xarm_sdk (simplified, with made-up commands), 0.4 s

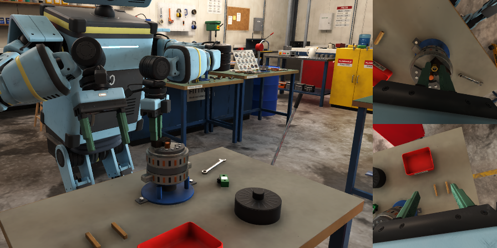R 477 -290 250, 40 -7 -92, -16 -99 1, 74. L 367 -48 187, 0 0 -100, -40 92 0, 21. Base. Camera 1068 -671 485, -65 71 -27, 73 68 1
right.set_servo_cartesian([477.4, -290.4, 249.7, 179.4, -23.8, -8.7])
right.set_gripper_position(572)
left.set_servo_cartesian([366.6, -48.0, 187.4, 179.8, 0.1, -156.4])
left.set_gripper_position(162)
base.move(0.0, 0.0, 0.0)

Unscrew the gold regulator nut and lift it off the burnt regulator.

right.set_servo_cartesian([477.6, -290.4, 249.8, 179.4, -23.8, -8.8])
left.set_servo_cartesian([366.2, -48.6, 187.3, 179.9, 0.1, -210.2])
base.move(-0.1, 0.1, 0.0)
